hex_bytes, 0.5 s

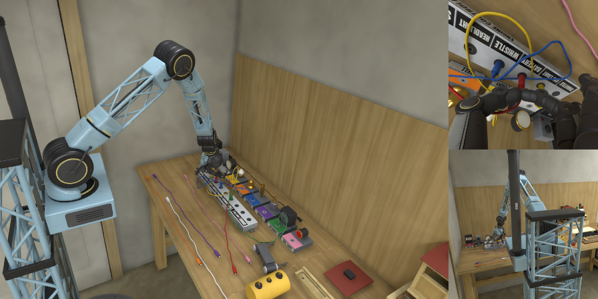R -6 894 1364, 17 94 28, -87 1 50, 0, tips 0 -14 159, 30 106 170, 0 4 160, -30 106 170. Base. Camera 973, 2 47 88, 100 -5 0

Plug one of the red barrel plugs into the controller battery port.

8217F46D37FC788824FFF8008177ED8007AC8298007DA7E08007AF825800800800
